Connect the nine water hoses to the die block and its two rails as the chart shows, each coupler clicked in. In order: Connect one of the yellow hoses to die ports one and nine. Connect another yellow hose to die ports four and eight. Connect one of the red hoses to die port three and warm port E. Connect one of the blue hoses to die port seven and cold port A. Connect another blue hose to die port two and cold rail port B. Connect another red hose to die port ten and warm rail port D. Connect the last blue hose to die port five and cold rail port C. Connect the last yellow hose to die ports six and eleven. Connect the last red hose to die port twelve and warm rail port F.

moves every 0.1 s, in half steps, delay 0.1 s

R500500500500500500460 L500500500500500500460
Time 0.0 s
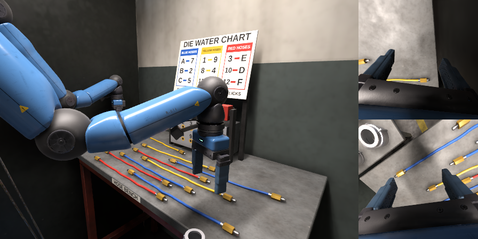C513 R521568364500600500456500590094e448527336 L411568529500600500456500590094e375527460

R494500505500504497460 L504500495503496500460
R484502511499510494460 L508502486507490498460
R473504517500516490460 L512504477510484493460
R462502524501522486460 L515506469513478492460
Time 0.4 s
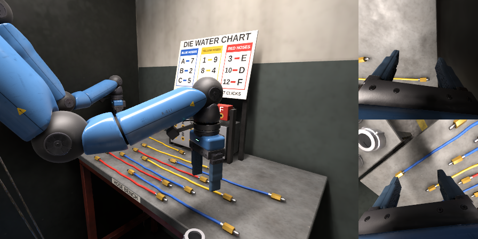C513 R519568365503600500461502592070e446528337 L413568527501600503451498587070e375529458

R454504528502526484468 L517506463516474492468
R454504528502528484500 L518506461519472491500
R453504527500528483500 L520506463519470491500
R451504529500528483500 L520506463517470490500
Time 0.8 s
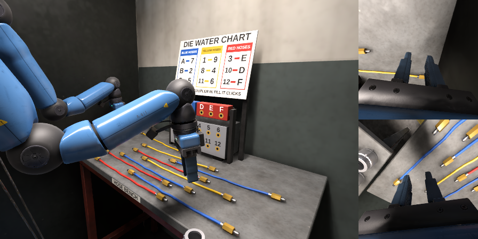C513 R509569372515599498481505598031e434534336 L417570519506598517434491575031e372535447

R451504529502528484500 L516506462518472489500
R451502526502528484500 L513504462518472489500
R451502526500528483500 L514502461518472489500
R451502526500528483500 L514500461518472489500
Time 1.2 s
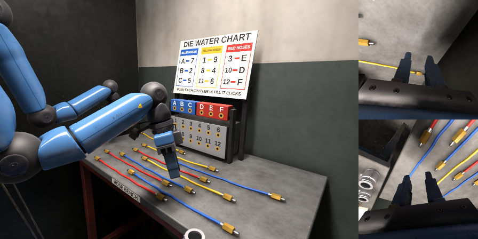C513 R498570378527596494503505600031e423538335 L421571511508594532418488556031e368539435

R451500523502528484500 L511500461517472490500
R449500522503528482500 L511502461517472490500
R448500524503528482500 L510500460518472489500
R448500524502528484500 L508498459518472489500
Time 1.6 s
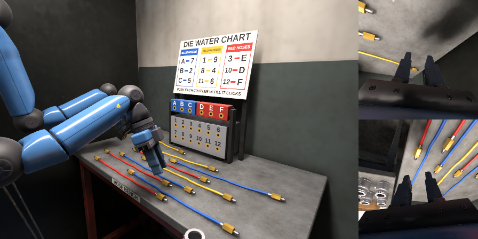C513 R487570383539592488525502597031e414540334 L423571502507588547407488536031e363542425

R447500521502528484500 L507498460518472489500
R447498521503528482500 L507498460517472487500
R451498519502526484500 L506500462516476489500
R458498514501522486500 L502500467513480492500
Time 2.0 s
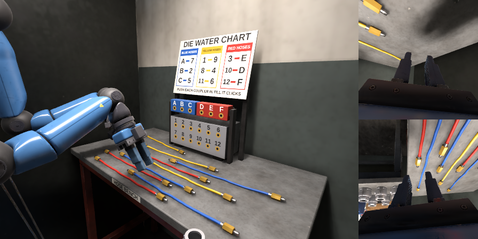C513 R475569388547586481545495589031e409541333 L425570493503580559401493514031e357543419

R467498511500516490500 L502498474510484493500
R477500508502512494500 L500498483506488495500
R488500503 L502500491504494498500
R496500502500502500500
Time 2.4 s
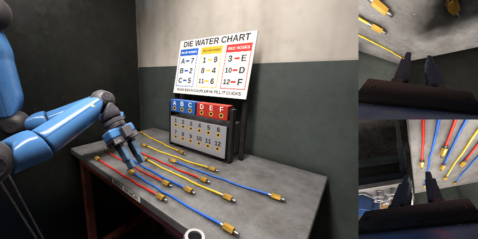C513 R468569390551583476555491583031e407541334 L425570488499576566400497502031e355543416

hold
hold
hold
L498498499 B502500501
B506502504
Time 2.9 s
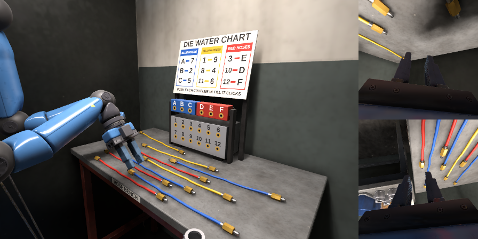C513 R469569390550583475555491583031e407541334 L425570488499575566400497502031e355543416

B512504507
B518505511
B523506514
B528508517
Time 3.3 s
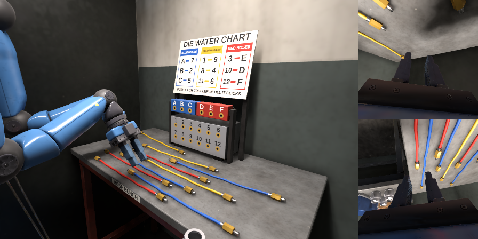C513 R471569395551583477553491584031e411541339 L426569492498575566400498500031e357543420

B532509519
R500500500 L502500501500498500500 B534510521
B535511522
B536511523
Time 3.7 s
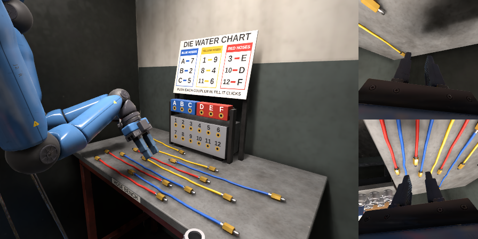C513 R481569414552583480547491588031e426541356 L429570508493575565400497493031e366543432

B536510523
B535510522
B533510520
B530509518
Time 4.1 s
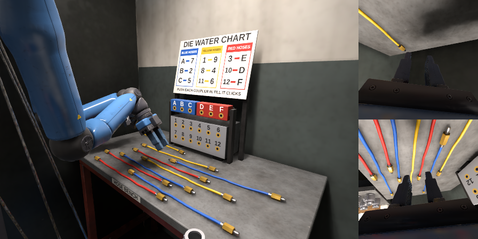C513 R488569432554583483542491590031e435541367 L430570522489576565401497487031e372543441

B525507516
B520505513
B515504509
B509503505
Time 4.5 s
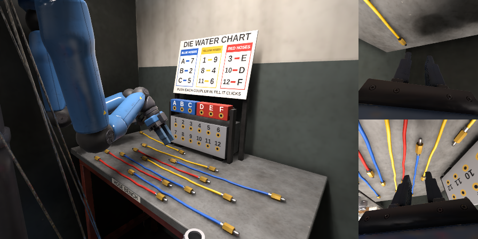C513 R493569448554583486537492592031e444541381 L431570535486576564402497481031e377543451

hold
L497498497
hold
hold
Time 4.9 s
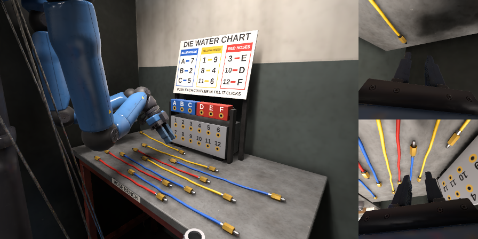C513 R494569449554583486537491593031e445541382 L431570536485576564402497481031e377543452

hold
hold
R509508516500506500500 L505508514500492500500
R517516531503514500500 L511516528503484500500
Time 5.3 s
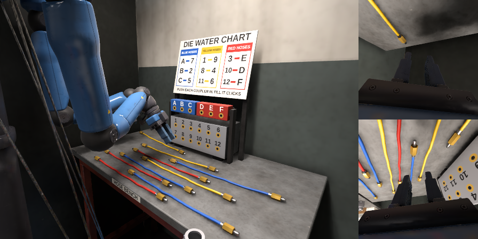C513 R493569449554583486537491593031e445541382 L431570536485575564402497481031e377543451

R524524548503522500500 L519524542506476500500
R529532560503528500500 L524530554506470500500
R533536567503530500500 L526534560504468499500
R533536570506530500500 L528536558504468499500
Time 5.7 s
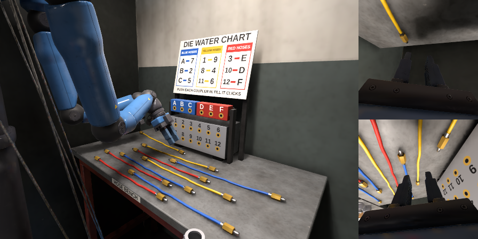C513 R498575459552583479551490585031e448537395 L435575544474573563407498464031e387541459

R528530561506528500500 L524530548506470500500
R521524548504524499500 L520524538504476502500
R515516535504516499500 L514516525503484500500
R509510522503510500500 L508508515501490499500
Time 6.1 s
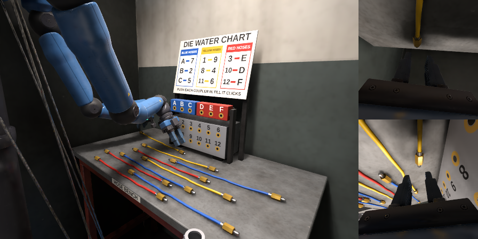C513 R505582472547583470568488572031e455528413 L440582556460571558417499444031e402536472

R504504510 L503504506501494499500
hold
hold
R500500500 L500498500
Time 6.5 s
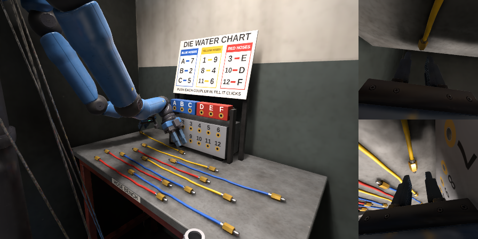C513 R506583475545584469572487569031e457524418 L441584558457570556421500439031e405534475

hold
R499502501 L500502500
R496514501500502500500 L497514497500498500500
R494528500 L496528496500494500500
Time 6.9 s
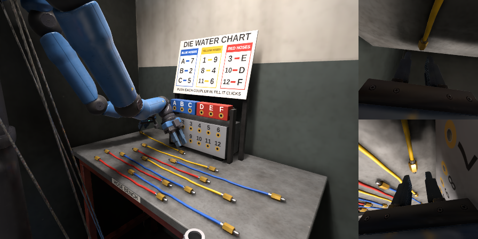C513 R506584475545584469571487569031e457524418 L441584558457570556421500439031e405534475

R496532498500502500500 L497532497
R497528500 L500528500
R499522501 L500522500
R499514499501500501514 L500514500
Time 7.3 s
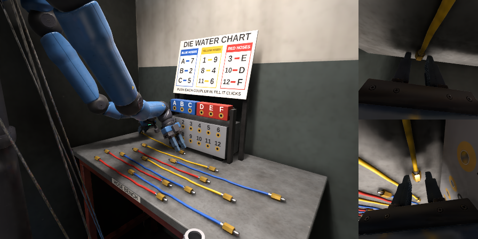C513 R505591475545584468572487568031e457523419 L441591558455570555422500437031e406533475

R495508494497504505500
R491504490491510511529
R489502488489512515500
R489502488491510514500 L500502500
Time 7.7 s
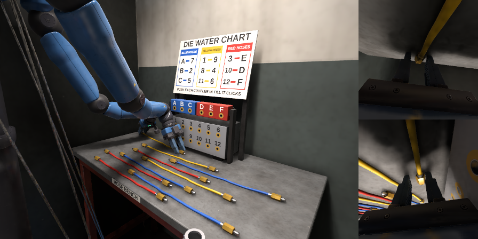C513 R504592474538584463576494565033e458520422 L441592558456570555422500437031e406533476

R493502493494506508500
hold
R499500499500500500460 L499498499500500500470
R499498499500500500460
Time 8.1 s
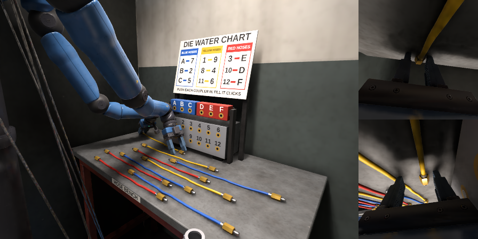C513 R503593473533585459579500562060e460517425 L441592558456570555422500437031e406533476

R499498499500500500460
hold
R500500500500500500460
R500500500500500500461
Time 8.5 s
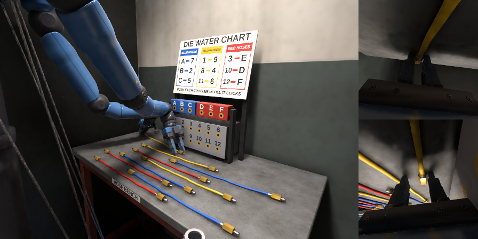C513 R503593473533585459579500562032e460517425 L441592558456570555422500437019e406533476

hold
hold
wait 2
R500478500 L500478500
R499456499500498500500 L503456497
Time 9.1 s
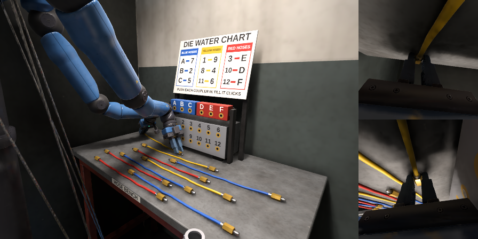C513 R503593473533585459579500562018e460517425 L441592557456570555422500437018e406533476

R495444491500490500500 L511440488500508497500
R490438485501482499500 L518434476500516497500
R492440483503474500500 L523438466501522499500
R502448485503466500500 L529446463500526497500
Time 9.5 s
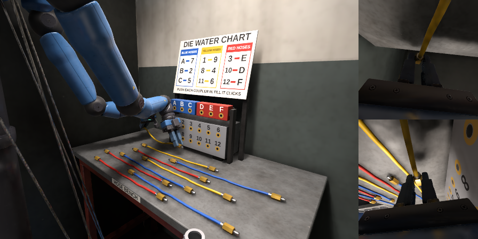C513 R501580471537586464572499570018e456527414 L444579554462571559417502444018e402536470

R509460489506464500500 L532458461500528494500
R512472495506464500500 L535468461500528494500
R511482498504464499500 L535478458499530496500
R511486498507464499500 L534482457499530496500
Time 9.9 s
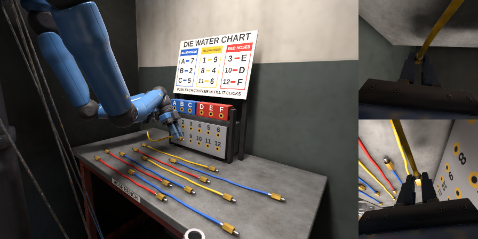C513 R503572469543587477553496585018e454531407 L450571546476572565408504461018e398538465

R511488498507464499500 L532484455500530494500
R510492499506464500500 L535486452499530493500
R508496500506464500500 L535490450499530493500
R508498500507464499500 L535492450500530494500
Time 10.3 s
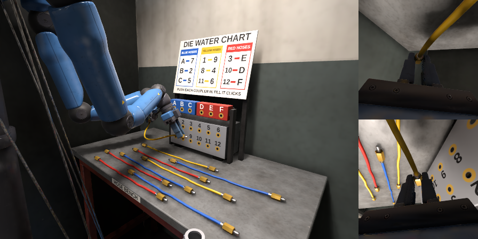C513 R506570469548588496524491597018e452536397 L459567535497573568401509486018e391541458

R508498500507464499500 L537494448500530494500
R506500500507464499500 L536494447499530493500
R506500500507464499500 L534496445497530494500
R504502502508464500500 L533496444497532494500
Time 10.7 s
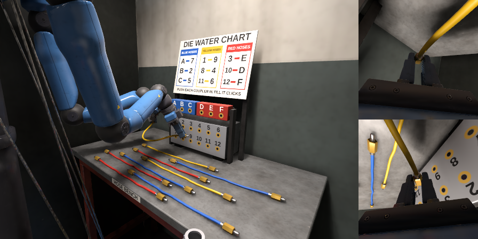C513 R507570469547587512500487599018e451539390 L466566525514573567401513506018e386542455

R501504501508464500500 L534496442499532493500
R500504500507464499500 L534494442499530493500
R500506500507464499500 L533496441499530493500
R499508501507464499500 L533496441499530493500
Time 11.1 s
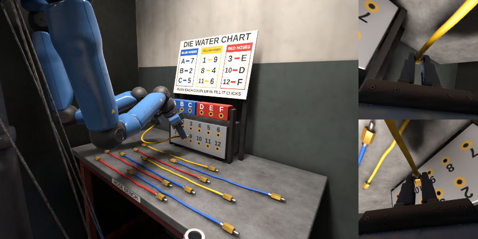C513 R508570469542586529473481594018e449541383 L473565512532573561406517529018e381543452

R499510501507464499500 L533496441500530494500
R499512501507464499500 L534496442500530494500
R499516501507466499500 L533498444499530493500
R499522501504468499500 L531496448499528493500
